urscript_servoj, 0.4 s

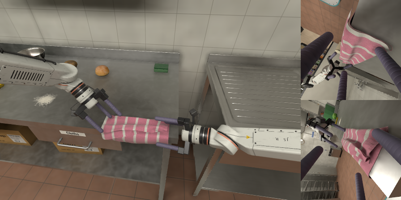R joints 106 50 51 120 66 -19 47, 547 24 914, 26 94 -23, 88 -32 -34, 115. L joints 143 40 10 99 19 -71 -47, 556 245 920, -14 -64 -75, 79 38 -48, 99. Torso joints 650. Camera 136 12 1417, 75 11 -65, 14 -99 0
servoj([1.8446, 0.8719, 0.8849, 2.0943, 1.1536, -0.3372, 0.8187]) # right
rq_move(3) # right
servoj([2.4959, 0.6942, 0.1793, 1.7306, 0.3329, -1.2461, -0.8162]) # left
rq_move(37) # left
set_torso([0.650])

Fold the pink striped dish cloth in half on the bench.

servoj([1.8702, 0.8446, 0.8563, 2.0695, 1.1430, -0.3552, 0.8788]) # right
rq_move(2) # right
servoj([2.4677, 0.6864, 0.1929, 1.7020, 0.3448, -1.2630, -0.8091]) # left
rq_move(36) # left
